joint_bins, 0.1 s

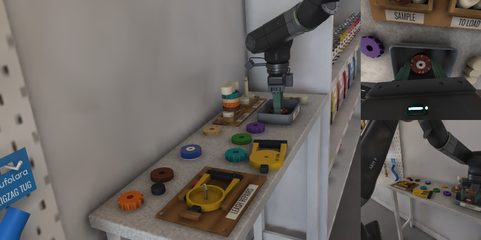R joints 11 45 67 0 68 -42, 620 -180 27, -1 0 -100, 51 -86 0, 56. Torso joints 353. Base. Camera -70 715 416, 76 -56 -34, -62 -78 -11

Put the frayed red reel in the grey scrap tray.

128 128 128 128 128 130 160 128 128 128 128
